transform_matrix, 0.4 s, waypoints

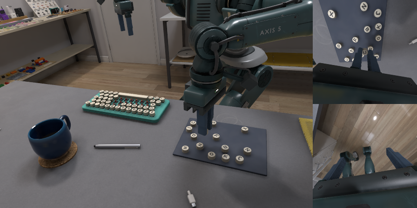R 382 -166 186, 0 0 -100, 0 -100 0, 110. L 402 460 59, 1 0 -100, 89 45 1, 15. Base. Camera 648 794 385, -30 -80 -52, -91 41 -10
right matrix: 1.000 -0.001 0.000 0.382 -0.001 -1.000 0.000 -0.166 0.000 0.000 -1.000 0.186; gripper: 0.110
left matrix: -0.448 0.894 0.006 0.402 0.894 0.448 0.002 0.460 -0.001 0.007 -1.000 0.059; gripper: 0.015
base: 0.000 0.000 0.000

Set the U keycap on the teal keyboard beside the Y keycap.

right matrix: 1.000 -0.001 0.002 0.381 -0.001 -1.000 -0.001 -0.166 0.002 0.001 -1.000 0.187
left matrix: 0.050 0.999 0.005 0.450 0.999 -0.050 -0.004 0.372 -0.004 0.005 -1.000 0.069; gripper: 0.000
